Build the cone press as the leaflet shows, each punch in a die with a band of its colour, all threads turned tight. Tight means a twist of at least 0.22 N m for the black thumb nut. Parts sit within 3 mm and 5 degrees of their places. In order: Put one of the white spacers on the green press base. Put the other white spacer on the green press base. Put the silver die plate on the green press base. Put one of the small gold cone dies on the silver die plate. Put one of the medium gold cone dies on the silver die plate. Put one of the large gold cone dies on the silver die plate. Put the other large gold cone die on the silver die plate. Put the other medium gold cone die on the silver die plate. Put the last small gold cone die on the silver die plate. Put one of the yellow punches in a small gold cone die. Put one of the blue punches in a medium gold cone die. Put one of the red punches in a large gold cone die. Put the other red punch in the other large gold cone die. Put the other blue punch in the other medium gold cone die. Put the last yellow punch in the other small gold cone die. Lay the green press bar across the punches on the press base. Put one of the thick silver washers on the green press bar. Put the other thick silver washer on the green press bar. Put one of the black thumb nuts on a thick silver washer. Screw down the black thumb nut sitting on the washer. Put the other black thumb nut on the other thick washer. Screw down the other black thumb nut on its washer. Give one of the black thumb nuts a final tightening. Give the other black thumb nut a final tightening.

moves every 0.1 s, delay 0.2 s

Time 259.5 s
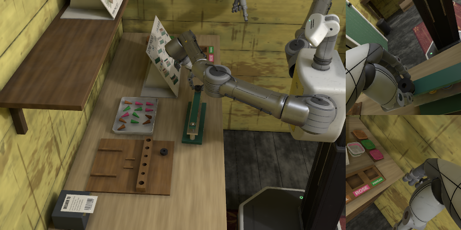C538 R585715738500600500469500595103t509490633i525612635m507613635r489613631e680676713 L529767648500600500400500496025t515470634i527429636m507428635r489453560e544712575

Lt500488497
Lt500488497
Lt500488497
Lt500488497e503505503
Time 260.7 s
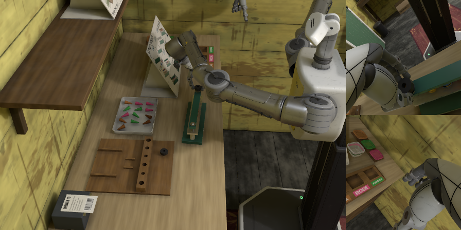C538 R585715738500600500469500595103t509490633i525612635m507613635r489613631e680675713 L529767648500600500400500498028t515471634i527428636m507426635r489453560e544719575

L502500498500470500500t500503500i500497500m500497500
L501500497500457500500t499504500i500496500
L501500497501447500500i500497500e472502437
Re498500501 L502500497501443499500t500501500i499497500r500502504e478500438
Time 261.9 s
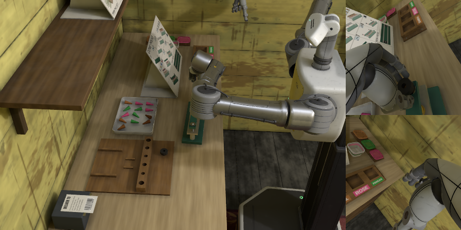C538 R585715738500600500469500595103t509490633i525612635m507613635r489613631e680676713 L529767648500600499524499403036t514475634i525423636m507423635r489457570e529709534

L501500500500443501500e509499539
L501500501500443501500
L501499501499442501500e517494551
L501499500499442501500e524478557
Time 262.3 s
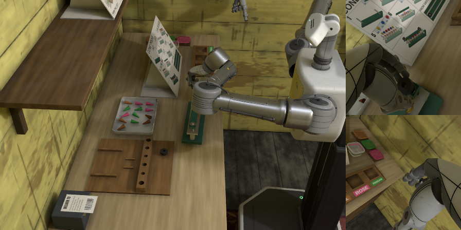C538 R585715738500600500469500595103t509490633i525612635m507613635r489613631e680676713 L529767648502600500586499448035t514475634i525423636m507423635r489457571e530711544

L502500499499443501500e531458557
L501499499499444502500e537456556
L501498499499451502500e534473547
L501499499499462501500e522502533
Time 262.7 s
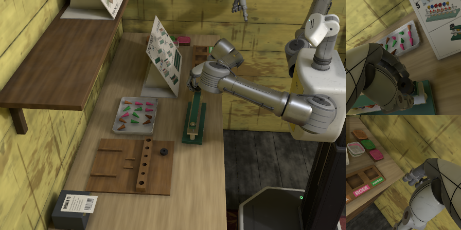C538 R585715738500600500469500595103t509490633i525612635m507613635r489613631e680676713 L529767648501600501593499537035t514475634i525423636m507423635r489457571e542698570

L501499498499479500500
L501501498499493500500
hold
L501500499
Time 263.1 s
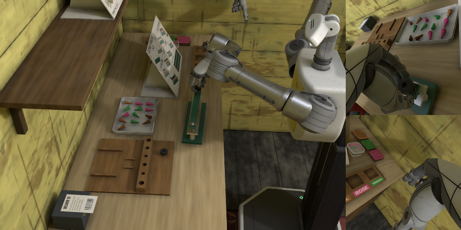C538 R585715738500600500469500595103t509490633i525612635m507613635r489613631e680676713 L529767648501600500574499567035t514475634i525423636m507423635r489457571e547698578

Lt500499500i500504499m500502500
L500500499t501496501i500507500m500505500
L500500498500502501500t501496500i500506500m500505500e502494501
L500500498500504501500t501496500i500499500m500505500e503489501
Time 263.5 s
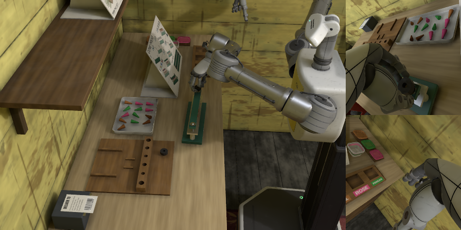C538 R585715738500600500469500595103t509490633i525612635m507613635r489613631e680676713 L529767648500600500574500567034t514474634i525425635m507424635r489457571e548698578

L501500499501507500500t500499500m500506500e502487499
L501500499501518500500t500498499i500504499m500501499
L501500499500532500500t501492498i500508499m500503498r500500499
L501500498500544500500t501489497i499509498m500505497r500500497
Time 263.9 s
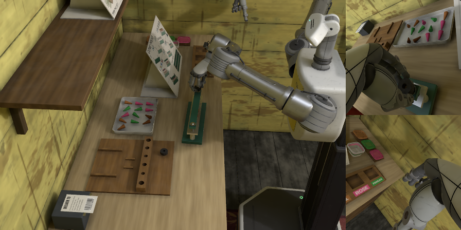C538 R585715738500600500469500595103t509490633i525612635m507613635r489613631e680676713 L529767648499600500583500556029t515472634i526426636m507428636r489457571e547694576

L501500498500551500500t501488497m500506498
L501500498500555500500t501486497m500506498r500500497
L501500498500556499500t501485497i499507499m500507498r500500497
L501500498501556499500t501485497r500500497
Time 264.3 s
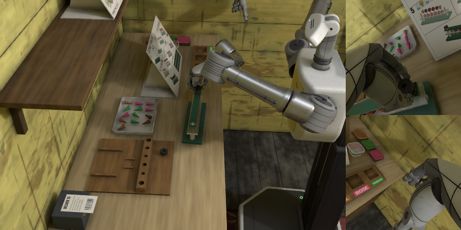C538 R585715738500600500469500595103t509490633i525612635m507613635r489613631e680676713 L529767648499600499600501499026t515471634i526430635m507429635r489457568e541691565

L500500498501555499500t501486496i499508498r500500497
L500501498501555499500t501487496r500499497e489503461
L500501498501554499500t501487496r500499497
L501501498501547499500t501487496r500499497
